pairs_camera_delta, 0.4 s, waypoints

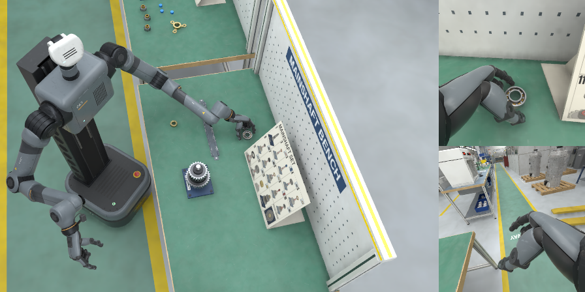R -485 430 1651, 62 47 63, -25 88 -41, 48, tips 17 2 124, 28 90 125, 6 44 75, -13 40 66. L 142 -64 2230, 23 84 49, -81 44 -38, 47, tips 17 -3 124, 27 -89 125, 6 -44 75, -13 -40 67. Base. Camera 1922, 6 -48 -87

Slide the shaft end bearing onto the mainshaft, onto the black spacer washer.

R: position x=+1 y=+1 z=+0 rotation rx=+0.0 ry=-0.1 rz=+0.0 grip=+1 thumb thumb_x=+0 thumb_y=+0 thumb_z=+0 index index_x=+0 index_y=+0 index_z=+0 middle middle_x=+0 middle_y=+0 middle_z=+0 ring ring_x=+0 ring_y=+0 ring_z=+0 | L: position x=+0 y=+2 z=+3 rotation rx=+0.1 ry=-0.2 rz=+0.1 grip=-32 thumb thumb_x=+1 thumb_y=-27 thumb_z=-2 index index_x=-2 index_y=+27 index_z=-3 middle middle_x=+0 middle_y=+0 middle_z=-3 ring ring_x=+0 ring_y=+0 ring_z=-3 | base forward=+0 left=+0 turn_left=+0.0
